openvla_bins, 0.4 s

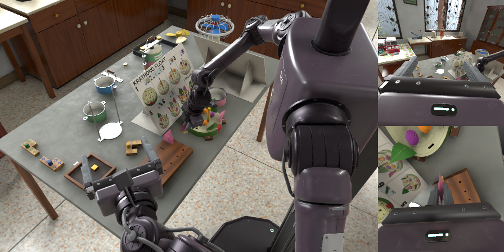R -11 2 1285, -27 54 80, 44 80 -40, 10. L -146 54 579, -41 -60 69, 91 -29 29, 110. Base. Camera 1041, 0 -70 -71

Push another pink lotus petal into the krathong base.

140 119 140 127 170 171 1 128 128 128 128 128 128 255 128 128 128
